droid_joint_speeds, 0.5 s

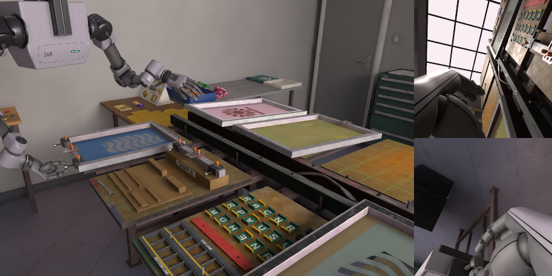R joints -49 4 108 67 -63 87, 86 -87 13, 37 93 1, -22 10 -97, 12, tips 15 27 125, 22 64 126, 5 43 70, -11 40 63, -27 39 56. L joints -24 35 132 -11 -51 4, 427 413 282, 42 53 -74, -90 36 -26, 96, tips 15 12 123, 26 -105 124, 5 -106 125, -16 -106 122, -40 -102 103. Torso joints 707. Base. Camera 1378 -776 668, -54 76 -36, 81 58 0

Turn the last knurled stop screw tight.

[-0.09, 0.04, -0.31, 1.21, 0.75, -2.36, 0.89, 0.000, 0.000, 0.000, 0.000, 0.000, 0.000, 0.000, 0.001, 0.002, 0.001, 0.000, 0.004, 0.001, -0.003, 0.005, 0.00, 0.00, 0.00, 0.00, 0.00, 0.00, 0.00, 0.000, 0.000, 0.000, 0.000, 0.000, 0.000, 0.000, 0.000, 0.000, 0.000, 0.000, 0.000, 0.000, 0.000, 0.000, 0.000, 0.000, 0.000, 0.000]
